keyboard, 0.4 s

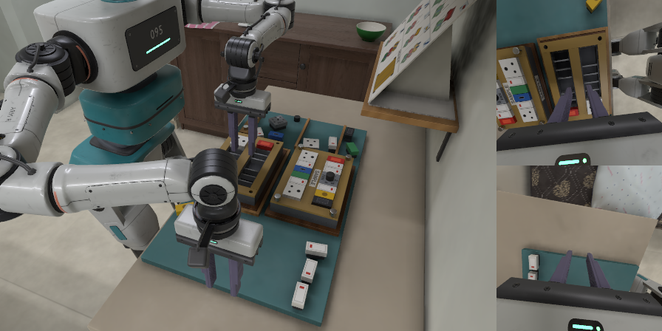R -47 568 349, 0 100 1, -94 -1 35, 36. L -14 558 744, 0 100 0, -93 0 37, 36. Base. Camera 658, 0 64 77, 100 0 0

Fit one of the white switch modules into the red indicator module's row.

R> d107 f10 w4 q1 L> d35 r15 w74 z11
